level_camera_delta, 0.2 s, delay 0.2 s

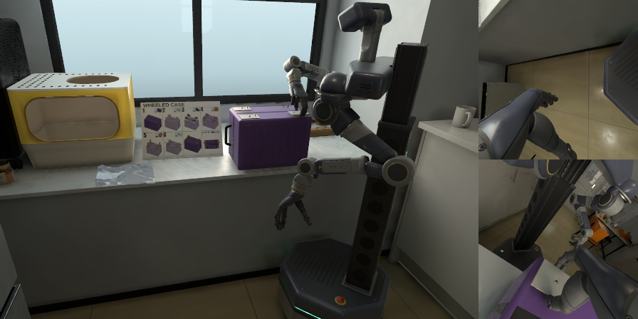R 308 439 1563, -1 100 0, 24 0 -97, 55, tips 15 12 124, 23 81 125, 6 82 125, -10 43 56, -22 42 51. L 238 742 1051, 24 86 -45, 79 -44 -43, 96, tips 15 12 123, 21 -106 124, 4 -106 125, -13 -107 122, -28 -104 102. Base. Camera 1392, 1 41 91, 100 -3 0

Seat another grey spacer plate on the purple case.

R500502500500500500486t500508499i500496500m500496499r500499500l500500500 L500500500 B500500500
